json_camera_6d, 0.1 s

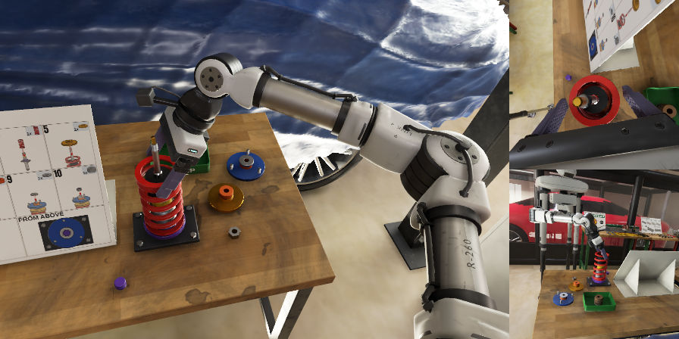R -182 2 677, -56 68 47, -35 -71 61, 99. Camera 1446, 10 -68 -73
{"arm": {"position": [-0.182, 0.002, 0.677], "rotation": [-0.750, -0.182, -0.635, -0.348, -0.709, 0.614], "gripper": 0.099}}

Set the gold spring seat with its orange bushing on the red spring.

{"arm": {"position": [-0.170, -0.011, 0.669], "rotation": [-0.750, -0.183, -0.635, -0.347, -0.708, 0.615], "gripper": 0.099}}
